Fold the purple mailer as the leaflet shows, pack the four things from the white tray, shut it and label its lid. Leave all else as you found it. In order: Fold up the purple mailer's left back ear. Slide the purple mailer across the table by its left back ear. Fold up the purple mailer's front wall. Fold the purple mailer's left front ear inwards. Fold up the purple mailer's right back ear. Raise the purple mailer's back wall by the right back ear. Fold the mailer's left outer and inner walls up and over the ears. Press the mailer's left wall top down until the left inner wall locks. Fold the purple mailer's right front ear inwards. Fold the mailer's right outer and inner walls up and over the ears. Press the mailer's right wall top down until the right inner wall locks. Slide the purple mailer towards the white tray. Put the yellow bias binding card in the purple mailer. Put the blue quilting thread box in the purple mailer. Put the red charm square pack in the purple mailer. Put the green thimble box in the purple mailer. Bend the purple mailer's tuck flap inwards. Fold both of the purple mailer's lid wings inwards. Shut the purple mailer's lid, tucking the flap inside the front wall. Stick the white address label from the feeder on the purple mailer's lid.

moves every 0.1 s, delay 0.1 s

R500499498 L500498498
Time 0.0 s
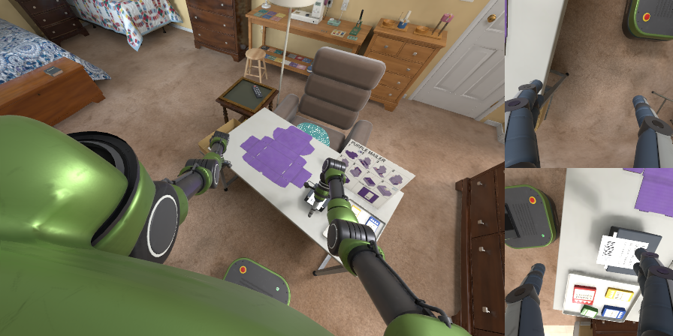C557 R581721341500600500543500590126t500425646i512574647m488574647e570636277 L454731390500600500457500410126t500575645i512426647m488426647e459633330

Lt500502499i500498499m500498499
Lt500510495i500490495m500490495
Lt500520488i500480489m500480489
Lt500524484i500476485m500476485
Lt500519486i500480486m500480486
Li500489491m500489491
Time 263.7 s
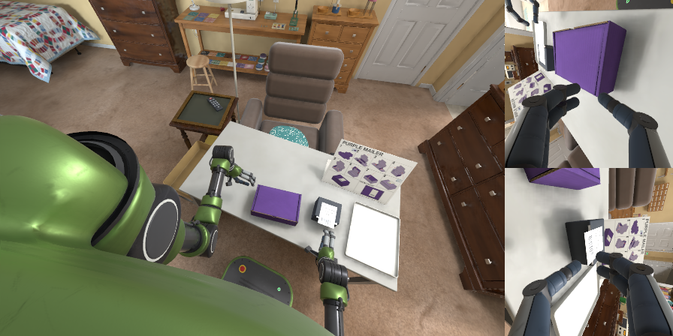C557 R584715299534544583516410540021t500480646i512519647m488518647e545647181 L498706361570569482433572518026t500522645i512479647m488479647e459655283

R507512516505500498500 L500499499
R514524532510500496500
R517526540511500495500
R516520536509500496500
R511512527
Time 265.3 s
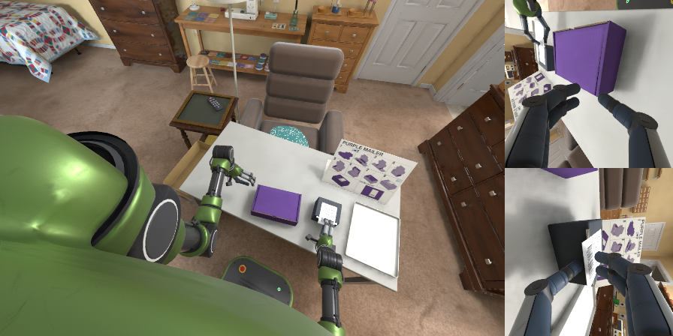C557 R591723314536531588511405529015t500483646i512516647m488516647e549653196 L498706361570569482433572518026t500522645i512479647m488479647e459655283

R498479495498500501500t500505500i500495500m500495500
R498470494496500502500t500505500i500495500m500495500
R497458492494500503500t500505500i500495500m500494500
R497449492491500504500t500505500i500495500m500494500
R497442493488500505500t500502499i500498499m500498499
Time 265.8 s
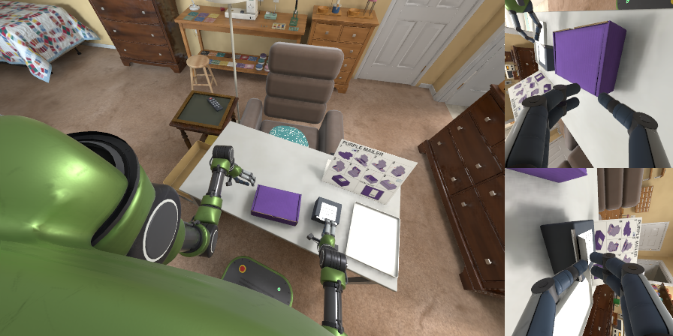C557 R590714313535535587513406532001t500490646i512509647m488509647e548651192 L498706361570569482433572518026t500522645i512479647m488479647e459655283

R494441495486499505500t500505498i500496498m500496498
R477456502488497505500t500506498i500495498m500496498
R456474509492494504500
R441487516496493503500t500501500i500498500m500498500
R434491520498493502500i500499500
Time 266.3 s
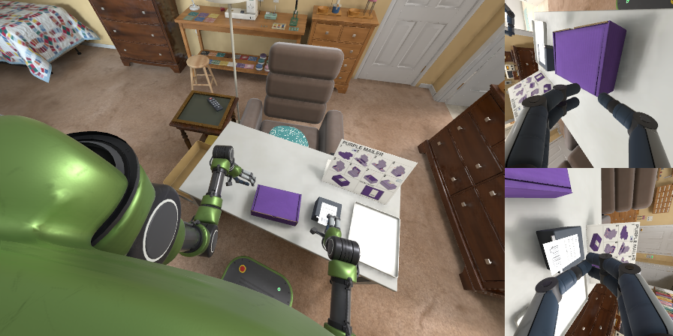C557 R584696312530550581518414547000t500496645i512505646m488505646e550651191 L498706361570569482433572518026t500522645i512479647m488479647e459655283

R432491522500493502500
R431492521500494502500t500502499
R431499521499495502500
R431508521497496501500
R431515521495497500500
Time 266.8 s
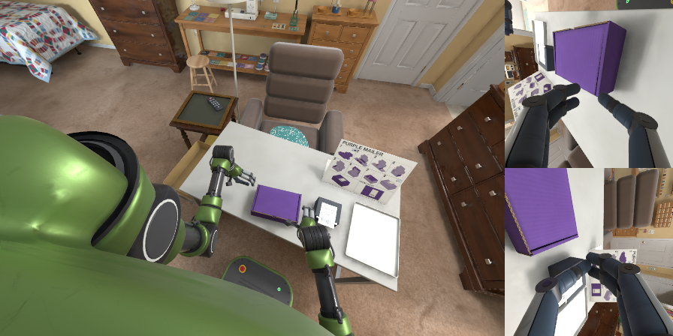C557 R557693321523552582516415550000t500495645i512505646m488504646e561654198 L498706361570570482433572518026t500522645i512479647m488479647e459655283

R435518520495498500500
R453514514496499500500
R473508507
hold
hold
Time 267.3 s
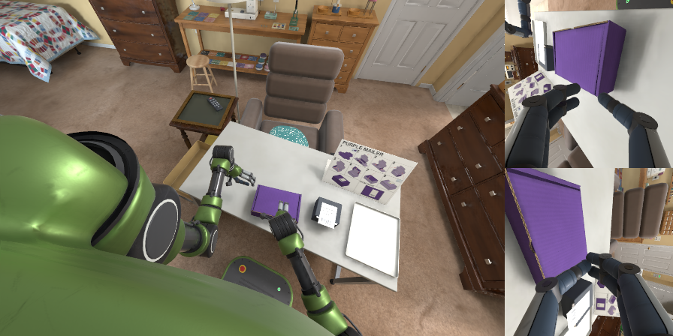C557 R535698327521557579515418555000t500495645i512505646m488504646e560656213 L498706361570569482433572518026t500522645i512479647m488479647e460655282

hold
hold
R518505484501499500500t500500499i500500499m500500499
R536511469503498500500t500494500i500505500m500506500
R552516456504498500500t500488501i500512501m500512501
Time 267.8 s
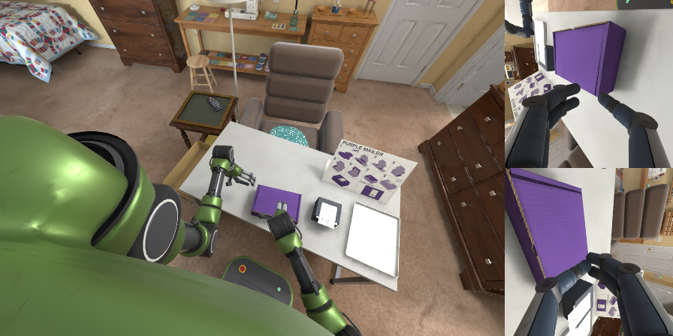C557 R534699328521557579515418555000t500495645i512505646m488504646e560656213 L498706361570569482433572518026t500522645i512479647m488479647e459655283

R558516452505498500500t500486501i500513501m500514501
R563512458508500500500
R566509466510503499500m500505500
R567512473510506497500
R567518476509509496500i500501500
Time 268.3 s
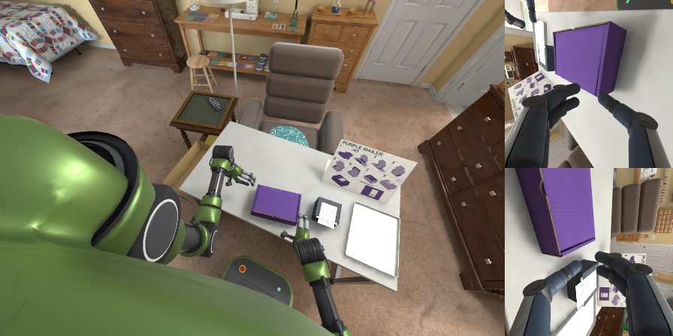C557 R558705312519551584514414549021t500480645i512518647m488518647e561650189 L498706361570569482433572518026t500522645i512479647m488479647e459655283

R564527474506511496500
R559533475504511496500
R547536492506509495500
R534536512509506495500
R523529527510503495500
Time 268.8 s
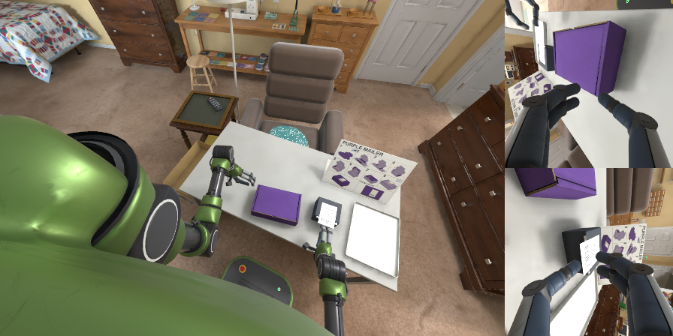C557 R583715303532542585515409539022t500480645i512519647m488519647e547648183 L498706361570569482433572518026t500522645i512479647m488479647e460655283

R516521531508501496500
R511512526
R508506518503500499500
R505502510
R502500504
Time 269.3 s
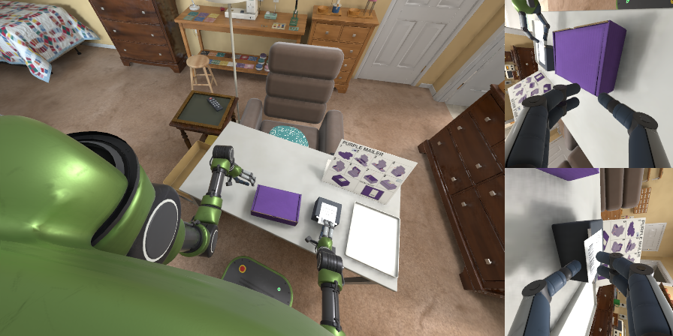C557 R590723313535531588511405529022t500480645i512519647m488519647e548652194 L498706361570570482433572518026t500522645i512479647m488479647e459655282

hold
hold
hold
Rt500505500i500495500m500494500
hold
Rt500505500i500495500m500494500
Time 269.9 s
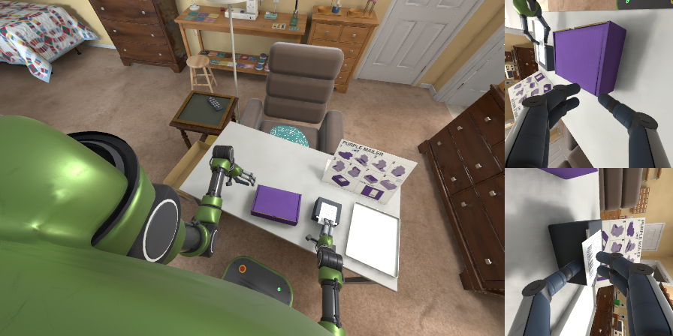C557 R591723314535531588511405528020t500481645i512518647m488518647e549653196 L498706361570569482433572518026t500522645i512479647m488479647e459655283

Rt500505500i500495500m500494500
Rt500505500i500495500m500494500
Rt500505500i500495500m500494500
Rt500505500i500494500m500494500
Rt500505500i500494500m500498500
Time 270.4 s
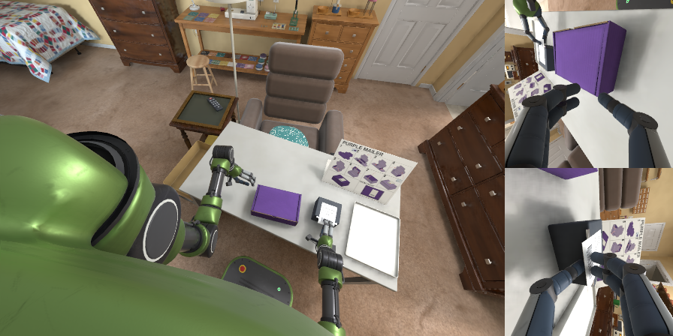C557 R591723314535531588511405528004t500489645i512510647m488509647e549653196 L498706361570569482433572518026t500522645i512479647m488479647e459655283

R500497498t500503500i500498500m500498499
R499493498t500503498i500498498m500495497
R499484496499500500500t500504497i500496497m500493497
R498474495497500501500m500494498
R497463492494500502500t500505498i500496499
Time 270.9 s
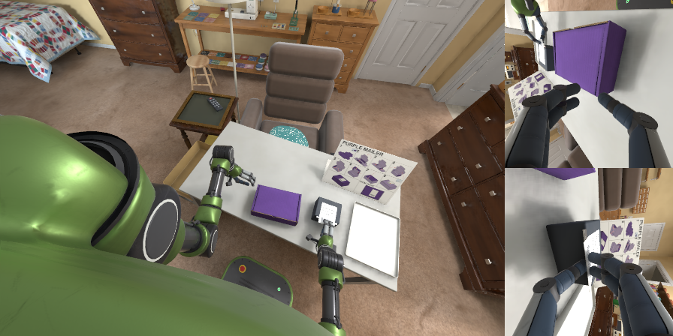C557 R591721314535531588511405529000t500492645i512507646m488506647e548652195 L498706361570569482433572518026t500522645i512479647m488479647e459655283

R496453491492500503500
R496445492490500504500
R497440493487500505500
R498447495488500505500i500496498
R499465497491500504500
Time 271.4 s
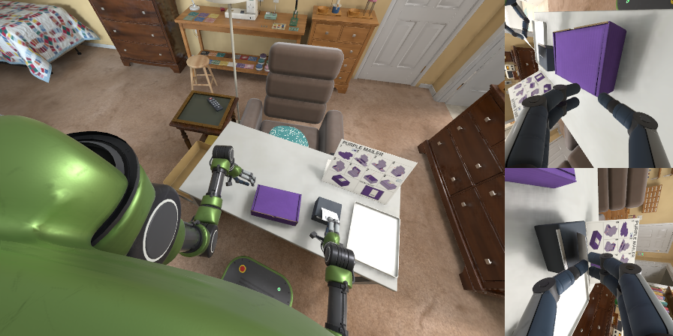C557 R590703311534543584515409540000t500492645i512506646m488505647e547651190 L498706361570569482433572518026t500522645i512479647m488479647e460655283

hold
hold
hold
hold
R479499505500498501500
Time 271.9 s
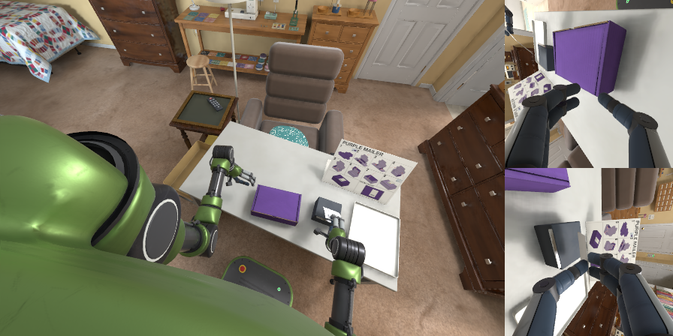C557 R589695310532550580519414547000t500492645i512506646m488505647e547651192 L498706361570569482433572518026t500522645i512479647m488479647e459655283

R457499512499495501500
R440497518499493502500
R434494521499492502500
R432491521500493502500
R431492521499494502500
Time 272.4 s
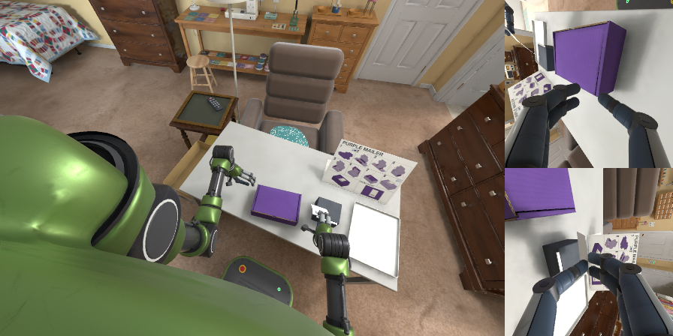C557 R574694315527552581517414549000t500492645i512506646m488505647e555652193 L498706361570569482433572518026t500522645i512479647m488479647e459655283

R431499520498495502500
R431507521497496501500
R432515520495497500500
R435518520495499499500i500495498m500497499
R453514514496499500500
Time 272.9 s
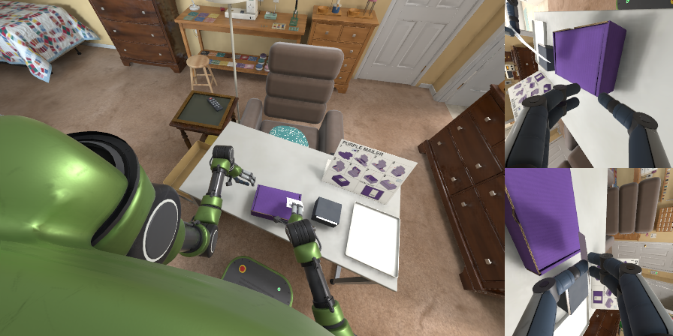C557 R546695324521554581515416552000t500492645i512506646m488505647e562655205 L498706361570570482433572518026t500522645i512479647m488479647e459655283

R473508507
hold
hold
hold
R500499499500500500500
